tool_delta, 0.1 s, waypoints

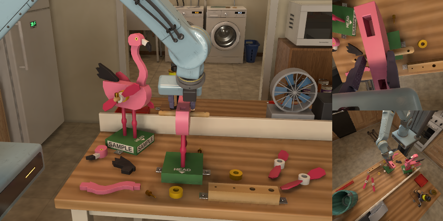R 61 309 826, 5 86 50, 99 1 -11, 43. Base. Camera 518, 0 37 93, 100 1 0

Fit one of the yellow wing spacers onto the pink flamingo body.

R485503450500500500501 B500500500
